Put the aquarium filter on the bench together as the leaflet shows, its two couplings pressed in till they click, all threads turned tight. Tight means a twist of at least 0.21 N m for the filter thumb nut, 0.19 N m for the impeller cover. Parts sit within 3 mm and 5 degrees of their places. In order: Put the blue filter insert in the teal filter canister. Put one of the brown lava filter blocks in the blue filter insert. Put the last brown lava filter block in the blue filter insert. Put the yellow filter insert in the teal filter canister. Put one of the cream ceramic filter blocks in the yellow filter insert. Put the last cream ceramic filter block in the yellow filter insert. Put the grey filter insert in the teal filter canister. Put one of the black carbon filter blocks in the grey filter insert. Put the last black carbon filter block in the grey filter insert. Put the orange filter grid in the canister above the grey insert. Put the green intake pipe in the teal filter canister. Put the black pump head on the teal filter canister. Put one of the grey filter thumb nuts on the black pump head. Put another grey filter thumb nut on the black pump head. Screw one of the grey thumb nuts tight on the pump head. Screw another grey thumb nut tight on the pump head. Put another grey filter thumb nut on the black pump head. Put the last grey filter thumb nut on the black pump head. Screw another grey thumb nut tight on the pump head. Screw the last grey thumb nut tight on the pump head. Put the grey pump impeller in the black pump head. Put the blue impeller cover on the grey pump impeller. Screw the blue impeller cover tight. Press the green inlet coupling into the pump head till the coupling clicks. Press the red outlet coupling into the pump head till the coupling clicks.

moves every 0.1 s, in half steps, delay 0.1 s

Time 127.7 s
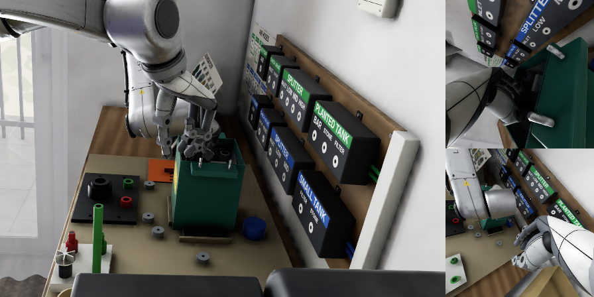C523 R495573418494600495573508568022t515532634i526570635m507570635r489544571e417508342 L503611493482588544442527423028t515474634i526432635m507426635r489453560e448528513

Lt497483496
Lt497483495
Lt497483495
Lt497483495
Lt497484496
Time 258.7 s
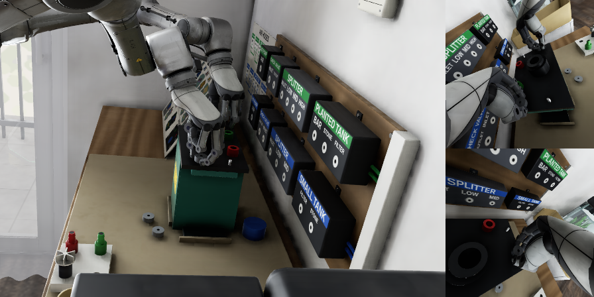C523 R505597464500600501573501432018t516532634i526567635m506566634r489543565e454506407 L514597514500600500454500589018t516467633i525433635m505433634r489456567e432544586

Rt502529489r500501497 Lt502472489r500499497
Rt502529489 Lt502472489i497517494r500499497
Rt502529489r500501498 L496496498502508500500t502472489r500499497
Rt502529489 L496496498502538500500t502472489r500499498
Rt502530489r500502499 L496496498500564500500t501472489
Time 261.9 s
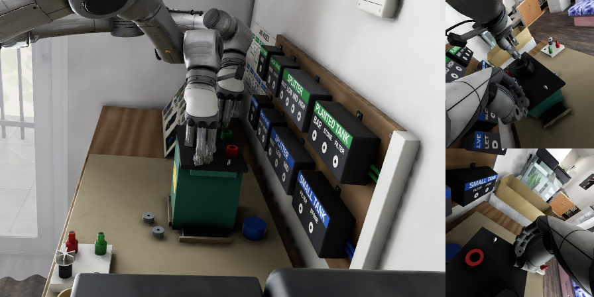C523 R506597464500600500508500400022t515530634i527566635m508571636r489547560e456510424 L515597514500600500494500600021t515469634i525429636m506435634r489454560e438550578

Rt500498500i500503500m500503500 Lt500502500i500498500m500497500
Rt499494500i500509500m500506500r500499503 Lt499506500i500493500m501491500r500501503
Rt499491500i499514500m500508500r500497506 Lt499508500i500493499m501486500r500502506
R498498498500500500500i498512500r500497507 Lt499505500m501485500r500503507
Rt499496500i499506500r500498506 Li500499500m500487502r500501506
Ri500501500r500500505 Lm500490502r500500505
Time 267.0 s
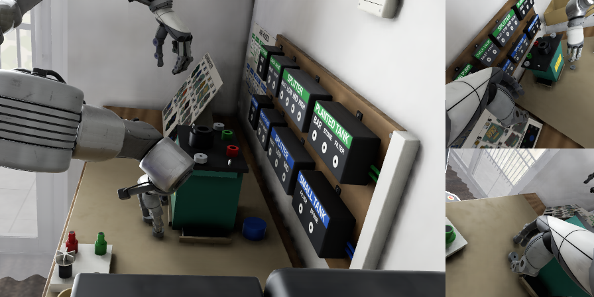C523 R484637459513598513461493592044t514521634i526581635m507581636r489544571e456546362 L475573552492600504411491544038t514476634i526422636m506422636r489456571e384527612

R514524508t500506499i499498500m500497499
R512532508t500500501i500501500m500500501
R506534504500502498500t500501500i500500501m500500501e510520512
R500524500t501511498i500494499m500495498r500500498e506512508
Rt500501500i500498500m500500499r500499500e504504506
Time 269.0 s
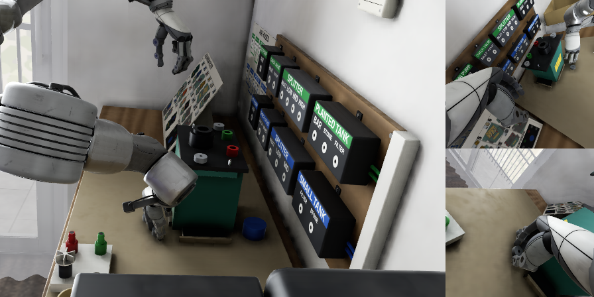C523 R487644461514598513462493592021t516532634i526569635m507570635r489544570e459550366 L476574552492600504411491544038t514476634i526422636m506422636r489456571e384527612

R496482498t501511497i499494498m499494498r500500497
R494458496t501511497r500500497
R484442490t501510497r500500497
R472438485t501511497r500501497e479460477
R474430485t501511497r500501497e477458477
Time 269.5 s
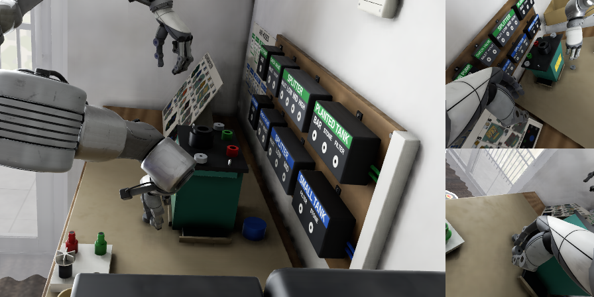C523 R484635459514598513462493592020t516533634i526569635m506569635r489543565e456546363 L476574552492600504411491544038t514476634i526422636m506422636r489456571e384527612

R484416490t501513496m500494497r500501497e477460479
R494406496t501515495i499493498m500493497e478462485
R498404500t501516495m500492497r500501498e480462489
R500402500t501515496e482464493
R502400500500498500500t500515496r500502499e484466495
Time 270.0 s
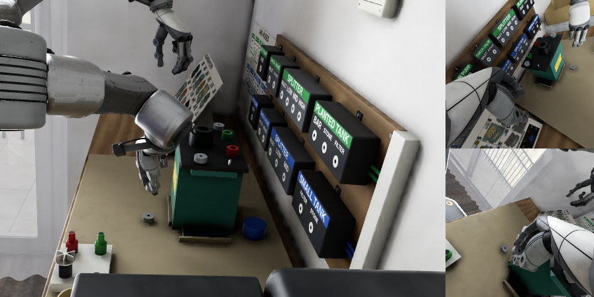C523 R482612458514598513462494592019t516534634i526569635m506569635r489545561e449533357 L476573552492600504411491544038t514476634i526422636m506422636r489456571e384527612

R520402505500494500500t500515496e496476508
R544406507500490502500t500515496e511486524
R574424514500486502500t500515496e535504547
R601450521500480502500t500515495e556522572
R617470522500478500500t500515495e569534596
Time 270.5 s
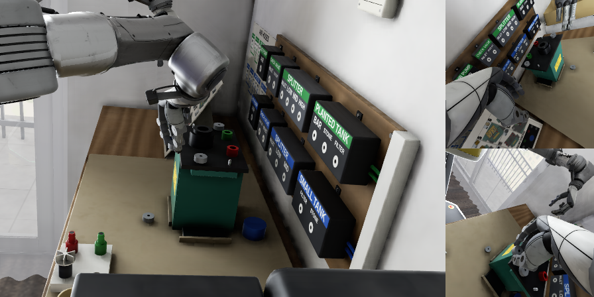C523 R494588460513598514453493588019t516533634i526569635m506569635r489547560e450528361 L475573552492600504411491544038t514476634i526422636m506422636r489456571e385527612

R623482524500476500500t500515495i499492498e566538614
R601506519500480500500t500515496e557542610
R568532514498488498500t500515496
R536532505498494498500t500515495
R512514500t500516495
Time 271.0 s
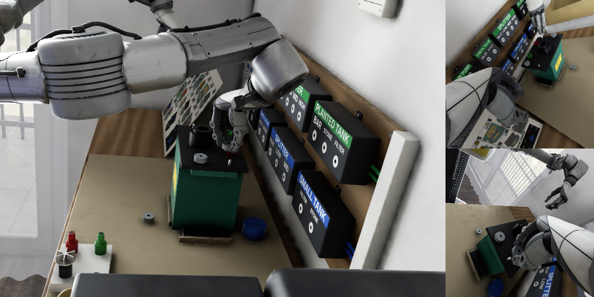C523 R520589466509598516439492579019t516533634i526568635m506569635r489547560e464537386 L476574552492600504411491544038t514476634i526422636m506422636r489456571e384527612

Rt499512496i499495498m500494498
Rt499510497m500495498
R498500498500500498500t499510497
Rt499511497m500495499
R498502498t499511497i499496499
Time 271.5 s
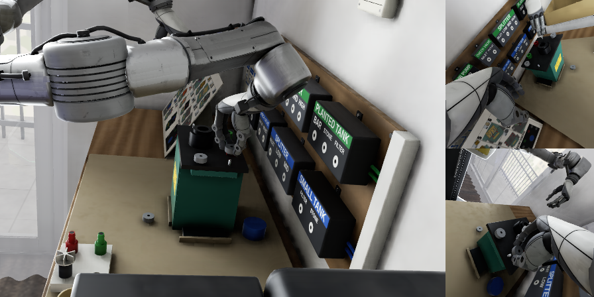C523 R521590466510598516438493578020t516533634i526568635m506569635r489547560e465539388 L475574552492600504411491544038t514476634i526422636m506422636r489456571e384527612

R498506496t499511497
R498508496500500498500t499511497
R500510498t499511497i499495499
R498510498t499511497
R498510498t499510497
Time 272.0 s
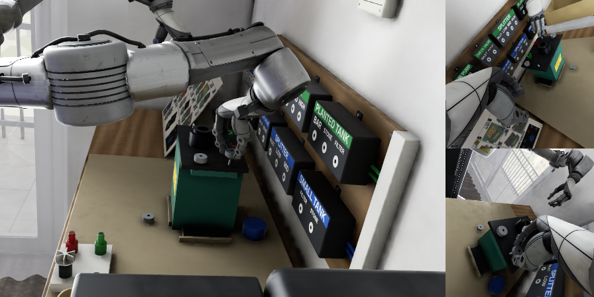C523 R521592466510598516438494578020t516533634i526569635m506569636r489547560e465540388 L475574552492600504411491544038t514476634i526422636m506422636r489456571e384527612

R498508498t498510497
R498506498t498510497
R498504498t498511497
R498502498t498510497
Rt498510497
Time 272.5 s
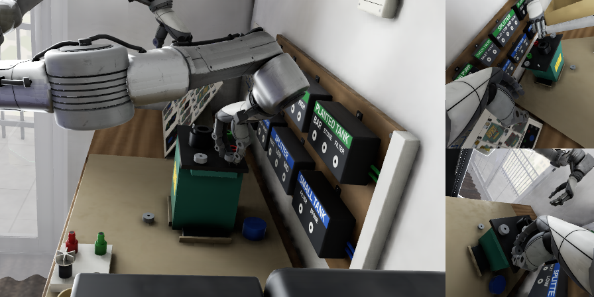C523 R521594466510598516438494578020t516533634i526569635m506569636r489547560e466541388 L475574552492600504411491544038t514476634i526422636m506422636r489456571e384527612

Rt498510497m501494497
Rt498510497
Rt499507498i499497499m500496498
Rt500502500i500499500m499499500
Rt500499500i500501500m499500501
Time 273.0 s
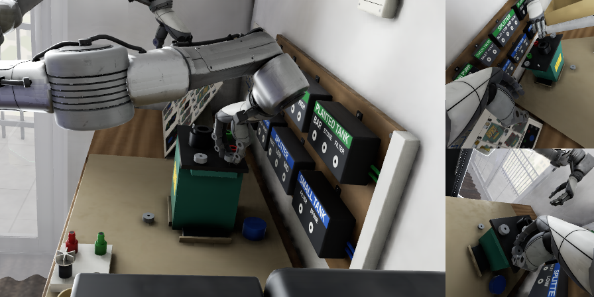C523 R521595466510598516438494578020t516533634i526569635m507570635r489547560e466541388 L475574552492600504411491544038t514476634i526422636m506422636r489456571e384527612

Rm500501500
Ri500501500m500501500
Rt500499500i500501500m500501500
Rt499497500i500504500m500504500
Rt499495500i499506500m500506500r500498504
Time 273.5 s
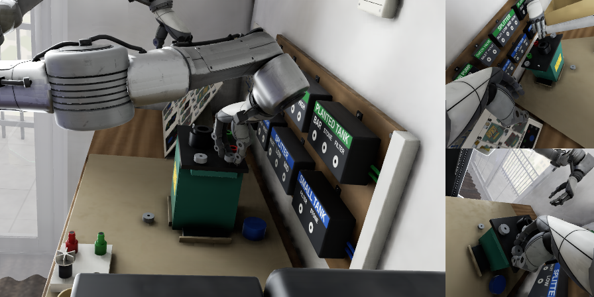C523 R521595465510598516438494578024t515531634i526571635m506572636r489547560e466541388 L476574552492600504411491544038t514476634i526422636m506422636r489456571e384527612

Rm500504499r500499506
Rt499497500i500502500r500499506
Rr500499506
hold
R498498500498500502500r500499503
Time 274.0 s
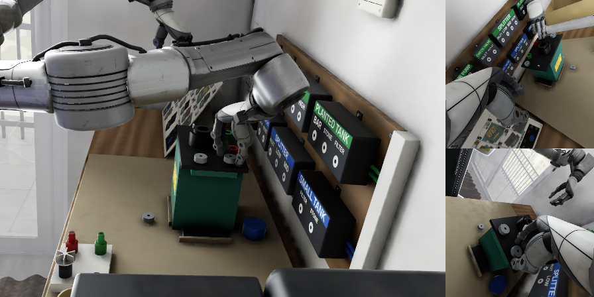C523 R521595466510598516438494578034t515526634i526576635m506576635r489544569e466541388 L476574552492600504411491544038t514476634i526422636m506422636r489456571e384527612

R498498502488500508500
R500502506478500513500
R500504508478500513500
R498504504484500509500
hold
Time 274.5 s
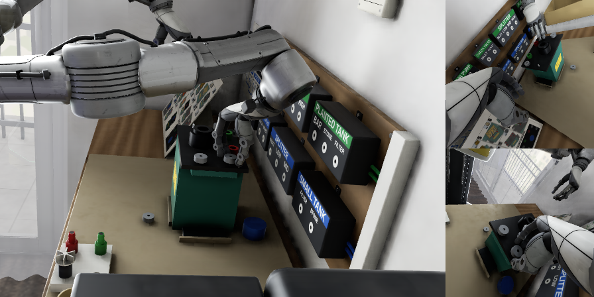C523 R521595466501600502439499579035t514526634i526576635m506576635r489544571e468541398 L476574552492600504411491544038t514476634i526422636m506422636r489456571e384527612

hold
R498498496
hold
L498502490500496500500t499503501i500497500m500498500
L499512462500480498500
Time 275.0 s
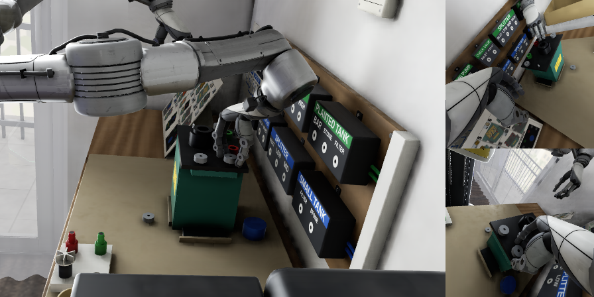C523 R521596466500600500439500579035t514526634i526576635m506576635r489544571e468541400 L476574552492600504411491544038t514476634i526422636m506422636r489456571e384527612

L502522428500464498500t500502500
L503530400500452498500
L504538386500444496500
L502540380500440494500
L502542380500440494500e629494410
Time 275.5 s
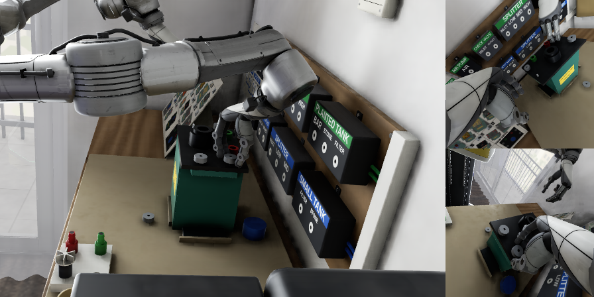C523 R521596466501600500439500579035t514526634i526576635m506576635r489544571e468541400 L477582529493600501400493505043t514479634i526419636m506420636r489456571e400527606

L502540380500440494500
L502538378500438496500
L502540378500438496500
L502540380502440496500e599504337
L502540380504440496500e578498326
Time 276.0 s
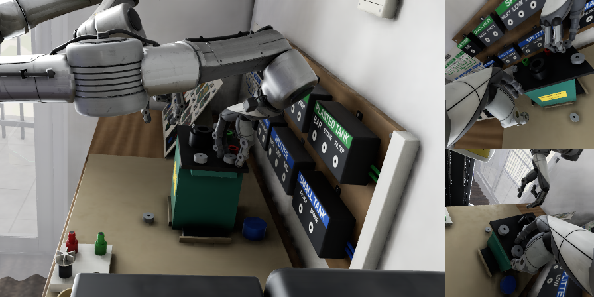C523 R522596466500600500439500579035t514526634i526576635m506576635r489544571e468541400 L479593496498600498414497449043t514479634i526419636m506420636r489456571e435526574

L501546390504446498500e551492330
L501562420502460498500e534512371
L499576454500474498500e529544421
L499588482498488498500e525562461
L498594500e521566483
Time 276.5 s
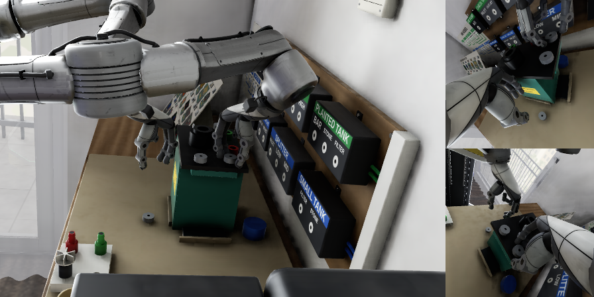C523 R521596465501600501439500579035t514526634i526576635m506576635r489544571e468541400 L480611473499600501440500420043t514479634i526419636m506420636r489456571e449529536

L498592504e516564491
L496586502e514564490
L496572500e510552492
L496554502
L498526504
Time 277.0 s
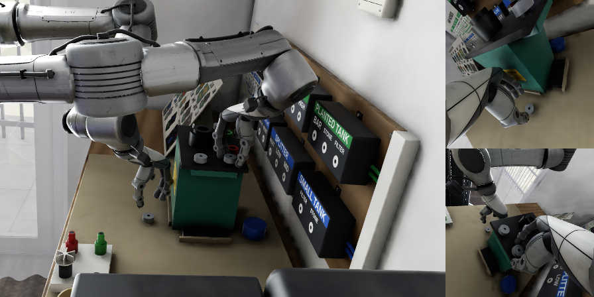C523 R522596466501600501439500579035t514526634i526576635m506576635r489544571e468541400 L480634473500600500440500420043t514479634i526419636m506420636r489456571e453544532

L498504502
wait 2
R496498502
hold
L498498504
hold
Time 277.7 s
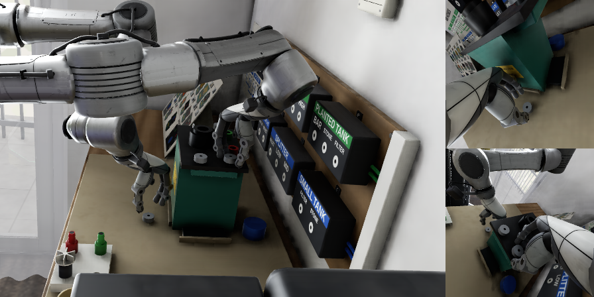C523 R521596466500600500439500579035t514526634i526576635m506576635r489544571e468541400 L480636474500600500440500420043t514479634i526419636m506420636r489456571e453547532

hold
L498516502t500499500i500502500m500501500
L496534502t500497500m500502500
L496540500t501491499i499505499m500505499r500500498
L498532500t500499500i500501500m500501500r500501500
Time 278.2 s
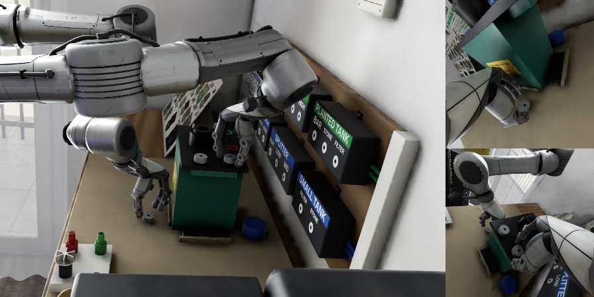C523 R521596466501600500439500579035t514526634i526576635m506576635r489544571e468541400 L479641474500600500440500420039t514477634i526421636m506421636r489456571e454550532

L498518502i500499500r500500501
Lr500500501
Lm500499500
Lt500501500
Lt500499500i500502500m500502500
Lt501496500i500505500m500506500
Li500505500
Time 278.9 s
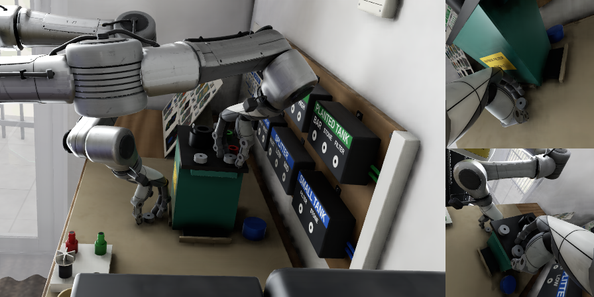C523 R521596466501600501439500579035t514526634i526576635m506576635r489544571e468541400 L480645474500600500440500420037t514476634i526423635m506423636r489457571e454553531

Lt501496500i500505500m500506500
Lt500497500i500505500m500506500
Lt500497501i500505500m500506500
Lt501497501i500505500m500506500
Lt500501500i500505500m500501499
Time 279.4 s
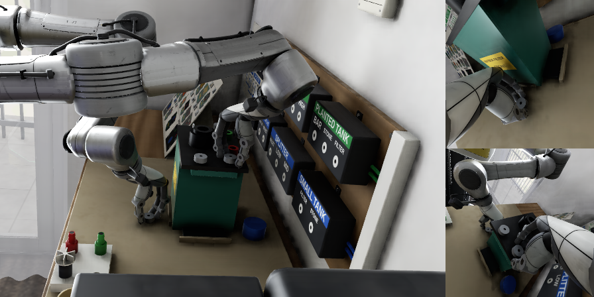C523 R521596466501600500439500579035t514526634i526576635m506576635r489544571e468541400 L480645474500600500440500420023t515471635i526431635m506432636r489457571e454553531

Li500505500
Lt501497499i500501500m500502499
Lt501488498i499502499m500505499r500500499
Lt502483496i499504498m500507498r500500497
L496494502t502485497i499506498r500500497
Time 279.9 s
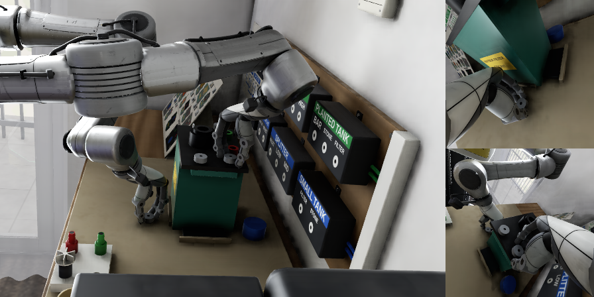C523 R521596466501600501439500579035t514526634i526576635m506576635r489544571e468541400 L480644474500600500440500420021t515470634i525434636m507433636r489457571e454553531

L498466502t501486497i499507498m500508497r500500497
L498432502t501486497r500500497
L498412502t501486496r500500497e492440510
L498404500t501484496m499508497r500500497e488432508
Re501496516 L498400500t501483495i499508497m499509496r500499497
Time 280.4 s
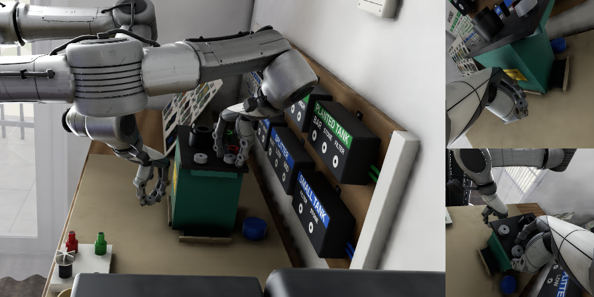C523 R521596466500600500439500579035t514526634i526576635m506576635r489544571e468541400 L480630474500600500440500420020t515470635i526434636m507433636r489457565e453544533

L498400502t502482495i499509497m500510496r500499497
L500398506502498500500t502482495m500510496r500499497
L506400514502494500500t501482495r500499498e474426509
L517404533500484502500t501482495e468418515
L528410557500474502500t502482495r500498499e461420521
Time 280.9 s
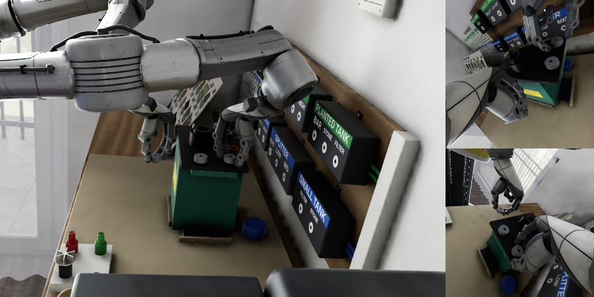C523 R521596466500600501439500579035t514526634i526576635m506576635r489544571e468540401 L481603476501600500443500418019t515469634i526434635m507434635r489455561e448525536

L539430581500462500500t502482495e465438527
L549448600500454500500t502482495e475464531
L557460610502450500500t502482495e479472523
L555470608502450500500t502482495e487486518
L541498585502460500500t502482495e503510516
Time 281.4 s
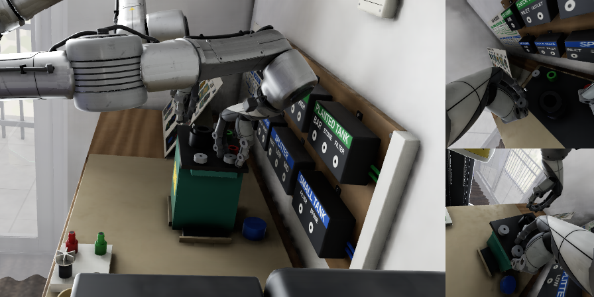C523 R521596466501600500439500579035t514526634i526576635m506576635r489544571e468540401 L494587501500600499479499402019t515469634i526434635m507434635r489453560e438509543

L528524559502474498500t502482495
L513524530502486498500t502482495
Lt502482495
Lt502482495
L496498500t502482495
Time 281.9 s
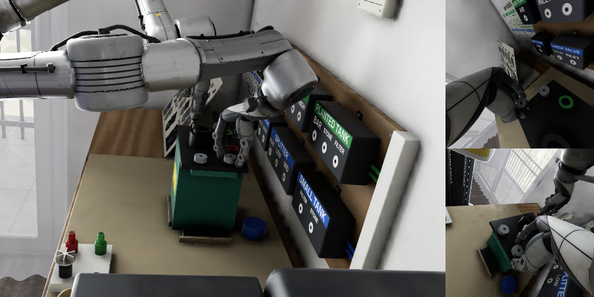C523 R522596466500600500439500579035t514526634i526576635m506576635r489544571e468539400 L499590512500600500497500400019t515469634i526434635m507434635r489453560e439511547

Lt502482495
L498506502t502482495
L496510502t502482495
L494512502t502482495
L494512502502502500500t502482495
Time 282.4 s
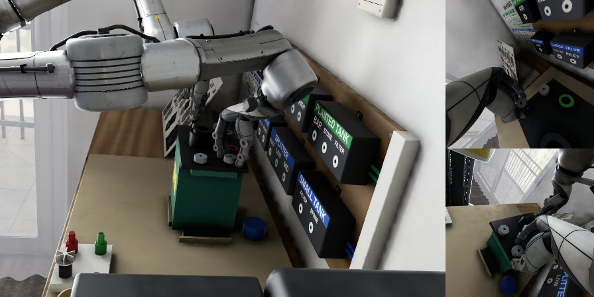C523 R522596466500600500439500579035t514526634i526576635m506576635r489544571e468539401 L499592512500600500497500400019t515469634i526434635m507434635r489453560e439512547

L496510502t502482495
L498508500500500500500t502482495
L498506500t502482495
L498504500t502482495
L498502502t502482495
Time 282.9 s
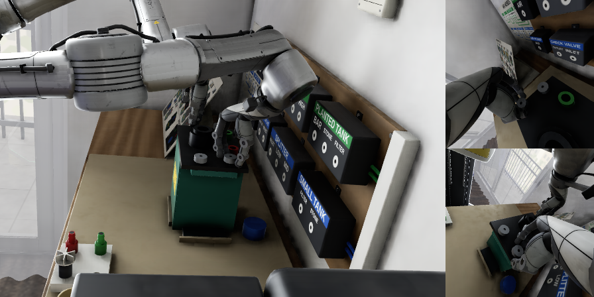C523 R521596466501600500439500579035t514526634i526576635m506576635r489544571e468539400 L499594512500600501496501400019t515469634i526434635m507434635r489453560e440513547

Lt502482495
Lt502482495
Lt502482495
Lt502479494i498509497m499512495
Re506520508 Lt502477493i498510497m499513494
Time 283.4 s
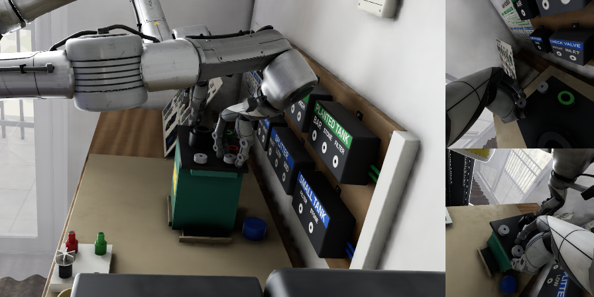C523 R521596466501600500439500579035t514526634i526576635m506576635r489544571e468539400 L499595512500600501496501400019t515470635i526434635m507434635r489453560e440514547

Re508530504 Lt502476492
Ri500499500e508530504 Lt502479494i498509497m500510495
Rt501504500i500495500m500496500 L498502500t501491498i499504499m500504498
R494498502498502500500 L498506500500502500500t500501500i500500499m500499500
R496496502498504500500t501504500i500495500m500496500 Li501500500
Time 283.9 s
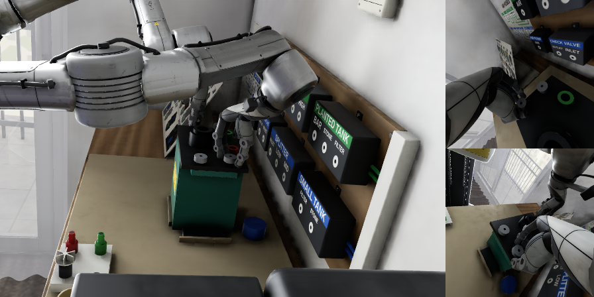C523 R521596466500600500439500579030t515528634i526573636m506574635r489544571e468544399 L499595512500600501496501400020t515470635i526434636m506434635r489453560e440514547

R496498502500506500500t501503500i500495500m500496500 L498500502498504500500t500499500
R496498500500528500500t500503500m500496500 L498500500498530500500i500501500m500501500
R498498500500558500500t500501500i499499500m501500500 L498500500500560498500
R498498500500586498500t500509498i499495499m500498499r500500499 L498498500500584498500e476494561
R496498500502602498500t501517495i498491497m500494497r500500497 L498498500500600500500
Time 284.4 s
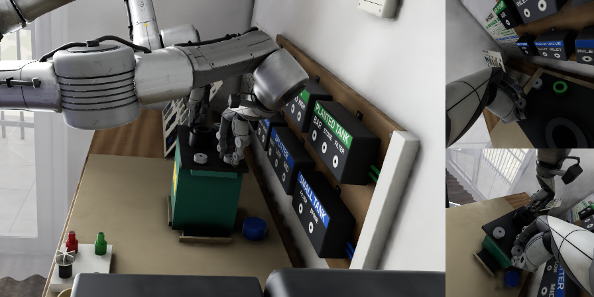C523 R522596466500600499467501594023t515531634i526569636m507570635r489544571e467542391 L499596512500600500465500406022t515471635i526434635m506433636r489453560e439514552

R496496500502602498500t502521493i498488496m499492497e460432439 L496498500500602500500t500497500m500502500
R496496502502594498500t501519493r500500497 L498498502498594500500t500497499
R496496504502584498500t501520493i498486495m500492497r500500497e464406503 L498498504496584500500i499501500e464518577
R496496502504576498500t501520494i498487496r500500497 L498500502498576500500m500502499
R496496502502570498500t501521493r500501497 L498498502498570498500
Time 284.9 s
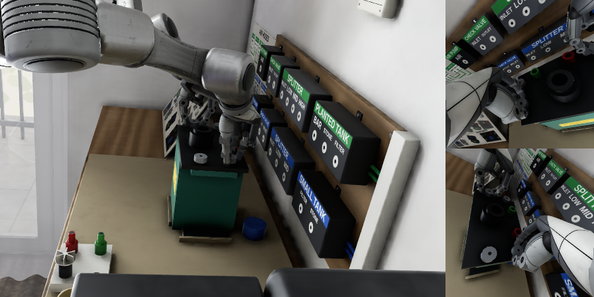C523 R521596466499600499552501586019t516533634i526568635m507567634r489544566e456522379 L499596512499600501405500468021t515471635i526433636m506434636r489453560e429515573

R496496502500570498500t501521493r500501497e487458532 L498498502496570500500
R496496502500578498500t501521493m499493498r500501497 L498500502498578500500m501502498
R498498502500586498500t501521493r500501497 L498500500498586500500i500502499e473508535
R498496502500586498500t501521493 L496498500498586500500t501497500e480488513
R498496502500578498500t501521493r500501499 L498498502496578500500m500503499
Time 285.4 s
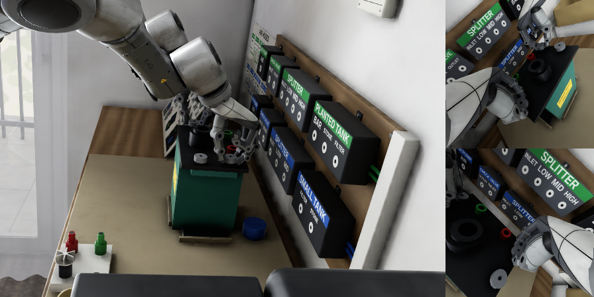C523 R521596466499600500596501528018t516533634i525568635m506567634r489545561e453510387 L499596512500600502409499540021t515470634i526433636m507433635r489453560e421519586

R498498502498572498500t501520493m500494497 L500498502498570502500t501494499i499504499r500503511
R500496500498574498500t500519494i499489496m500495498e509490580 L500498500500570500500t501488497i498507498m500506498r500503508e521560517
R500496500498580498500t500518494 L498498498500576500500t501485496i498509498m500507498r500501502e535616531
R500496502498584500500t500519494 L498498502498584502500t501488496i499506498m500504498e546624513
R500496500498594500500t500519494i498489497 L498498502498594504500t501491497m500504498r500500497
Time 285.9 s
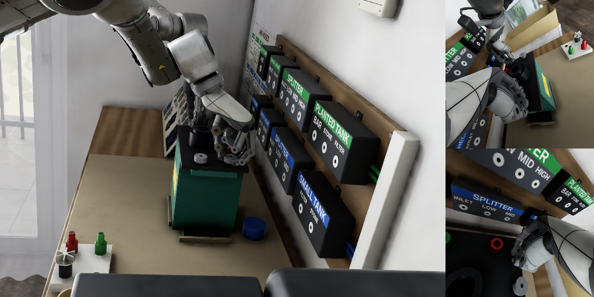C523 R521596466500600501590500457019t516532634i526568635m506567634r489546560e454507404 L499596512501600502458499591019t515468634i526432636m506433635r489456566e422529590

R500496498498604500500t500520494 L496498500500604504500t500495499i499505499m500503499r500499497
R500496498498604500500t500520494e513540606 L496498498500604504500t500493499i498509498m500506498e568548428
R498496498498596500500t500519494i498491497m500496498 L496498498500596504500t501487496i498512496m500510496r500499498
R498496498496564500500t500517495m500498499 L496498500500564502500t501486496i498510497m500509496r500499498
R498498498496526500500t500516495i499492497 L496498500502526502500t500490497i499508497m500507497
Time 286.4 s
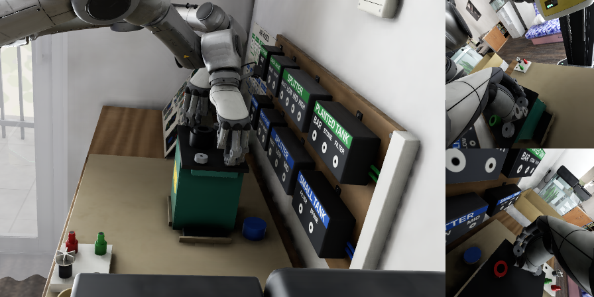C523 R521596466500600501523501403019t515532634i526567635m506566634r489546560e457513428 L499596512501600499545500589019t516468634i526432636m506432635r489455562e438546579

R496496498498506500500t500516495 Lt500491498i498509498r500499498
Rt500517495 Lt500490497m500508497
Rt500517495i498491497m500496499 Lt500489497
Rt500508498i499496499m500498499 Lt500495499i500504499m500503499
R500496498t500499500i500501500m500500499 Lt500500499i500500499m500499500r500500501
R500496498500498500500m500501500 L496498500500496500500t500501500i500499500
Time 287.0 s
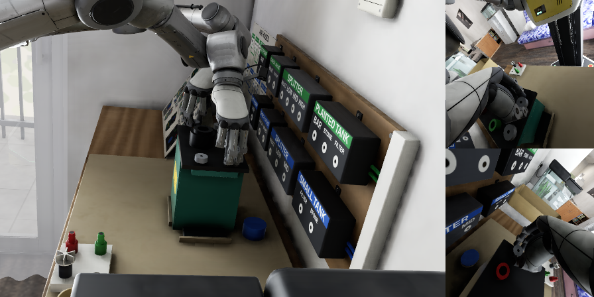C523 R521596466500600500518500402020t515531634i526568635m506567634r489546560e457515431 L499596512500600500550500586020t515468634i526432636m506432635r489453560e440547575

R498496498500494500500i500501500m500501500 L496496500500492500500m500499500
R498496498500472498500t500500499i500501500m500501500 L496494500500472502500t500501500i500499500
R498494498500444498500t500499500i500502500m500502500 L498494498500442500500t500502500i500498499m500499499e473484539
R496492498500418500500t500498500i500503500m500503500e490466440 L498494498500414500500t500503500i500496499m500497499
R496494498500398500500t500498500e491468418 L496494498500398498500t500502500
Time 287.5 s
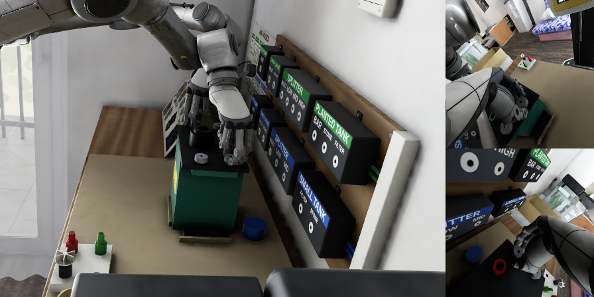C523 R522595467500600500547499412025t515529634i526570635m506570634r489546560e456512427 L499596512500600501521499598025t515470634i526428636m506429635r489453561e436545581

R496498498502396500500t500499500i500502500m500502500r500499502 L496496498498396498500r500501500
R496500496502404500500i500502500m500502501r500499505 L498496496498402498500r500502504
R498500496502410500500r500499506e497506410 L500498496498408498500r500503507e464440513
R500500498502414500500r500499506 L498498496496414498500m501500500r500502507
R498498498502416500500i499500500m501501500r500499505 L494496496496418498500r500501505e490486504
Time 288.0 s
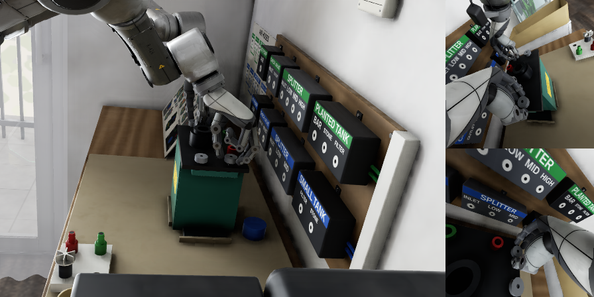C523 R521595466500600498599500483029t515528634i526574635m506573635r489545566e454506403 L499595512499600502435498576029t515472634i526426635m506427635r489456567e422530591

R496498498504414502500r500499504 L494498496498414498500r500500503e508518500
R498500498504410502500 L498500496500406498500r500500502
R500500498502408500500e497516460 L500500496500406498500
R500496496504416500500 L500496496500416496500
R500496500504426500500e515546468 L498498498500426498500
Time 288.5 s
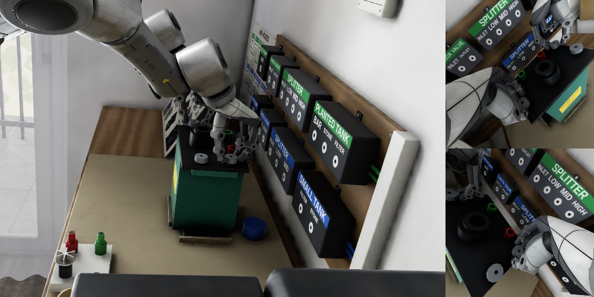C523 R521596467500600498583501555030t515528634i525574635m507574635r489544571e453510385 L499595512499600501401499512029t515472634i526426635m507427635r489457571e424529589

R498498502502430500500e534598453 L496500498500428500500
R498500498500424500500e541626459 L498500496500422500500
R500498494500416502500 L500498496502414500500e544482423
R498498498500406502500 L498498498502406500500e545474407
R496498502502396502500 L496496500502396500500
